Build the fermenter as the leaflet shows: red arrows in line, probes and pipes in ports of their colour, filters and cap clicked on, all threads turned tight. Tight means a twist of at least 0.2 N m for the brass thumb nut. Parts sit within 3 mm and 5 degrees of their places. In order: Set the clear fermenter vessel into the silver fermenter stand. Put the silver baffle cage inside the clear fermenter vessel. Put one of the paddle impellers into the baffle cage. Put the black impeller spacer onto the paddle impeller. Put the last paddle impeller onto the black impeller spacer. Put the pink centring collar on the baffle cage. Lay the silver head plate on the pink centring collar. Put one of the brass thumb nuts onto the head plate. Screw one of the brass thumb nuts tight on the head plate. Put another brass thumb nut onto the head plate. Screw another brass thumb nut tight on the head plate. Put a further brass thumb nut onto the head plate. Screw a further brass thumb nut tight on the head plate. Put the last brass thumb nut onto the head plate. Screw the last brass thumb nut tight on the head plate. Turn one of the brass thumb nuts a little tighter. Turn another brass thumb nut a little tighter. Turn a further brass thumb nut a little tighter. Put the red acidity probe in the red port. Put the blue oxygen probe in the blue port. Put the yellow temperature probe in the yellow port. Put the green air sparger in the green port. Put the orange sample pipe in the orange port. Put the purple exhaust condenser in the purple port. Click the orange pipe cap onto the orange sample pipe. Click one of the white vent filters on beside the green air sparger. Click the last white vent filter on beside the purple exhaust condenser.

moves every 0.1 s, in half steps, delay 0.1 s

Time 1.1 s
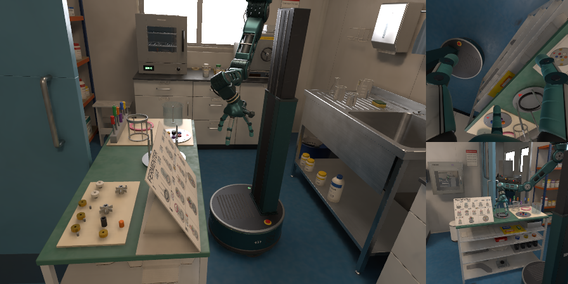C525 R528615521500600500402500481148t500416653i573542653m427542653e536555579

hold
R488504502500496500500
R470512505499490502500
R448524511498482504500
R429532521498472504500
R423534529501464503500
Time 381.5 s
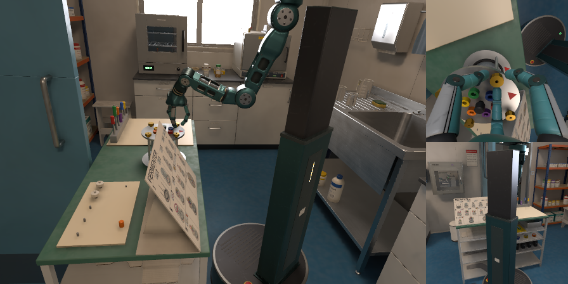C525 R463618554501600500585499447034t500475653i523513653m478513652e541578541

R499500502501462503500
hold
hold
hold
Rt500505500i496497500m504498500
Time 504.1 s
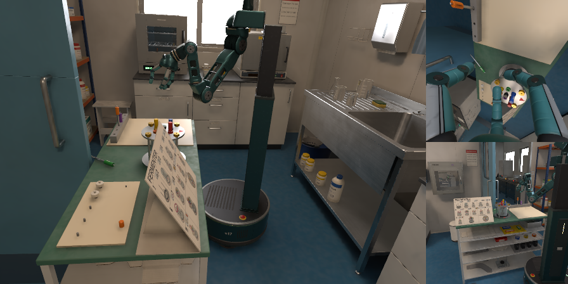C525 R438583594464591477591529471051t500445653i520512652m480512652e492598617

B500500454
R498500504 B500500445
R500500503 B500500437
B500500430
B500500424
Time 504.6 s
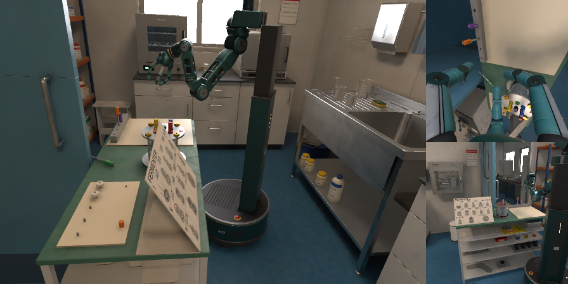C525 R428583620460591485583529453051t500445653i520512652m480512652e485598632

B500500420
B500500417
R500500503 B500500414
B500500413
B500500415
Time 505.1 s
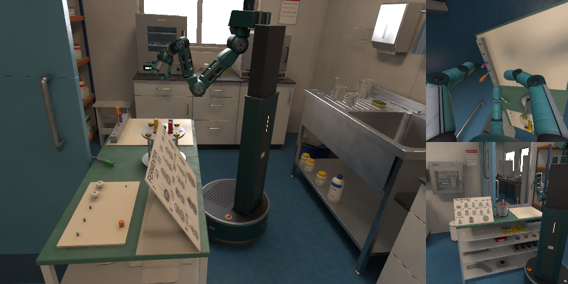C525 R424583659458591497566529430051t500445653i520512652m480512652e482598653

B500500418
B500500421
B500500426
B500500432
R499500498 B500500440
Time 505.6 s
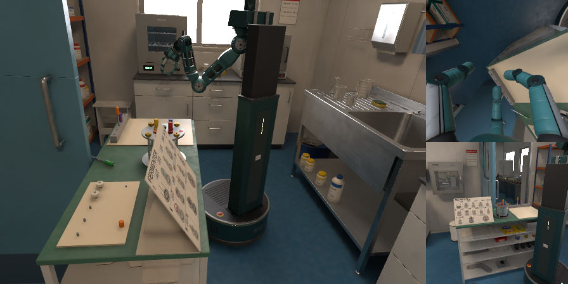C525 R430583691459591508547529416051t500445653i520512652m480512652e484598669

B500500448
B500500458
B500500468
R500498498 B500500479
B500500489
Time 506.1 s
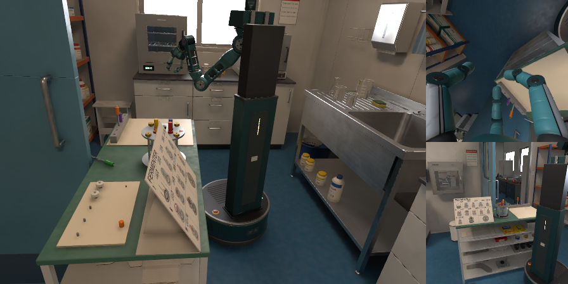C525 R437583710460591514533529410051t500445653i520512652m480512652e488598681

R498500498 B497500497
B491500500
B482500501
B473500501
B465500500
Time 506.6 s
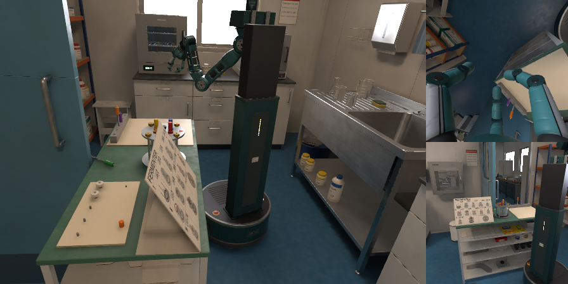C525 R439584707461591514532528410051t500445653i520512652m480512652e490598679

R504496494 B457500500
B450500500
B444500500
B439500500
B434500500
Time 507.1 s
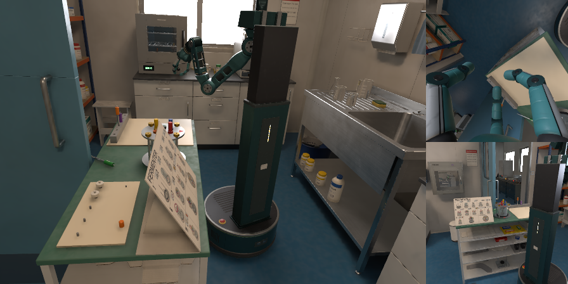C525 R450583685461591515532528410051t500445653i520512652m480512652e500598659

B430500500
B427500500
B425500500
B424500500
B424500500
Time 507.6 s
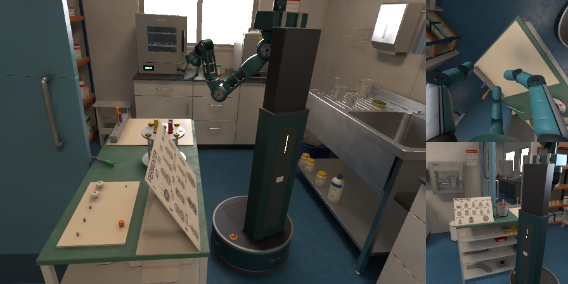C525 R467583652460591515532529410051t500445653i520512652m480512652e516598627

B426500500
B429500500
B432500499
B436500499
B442500500
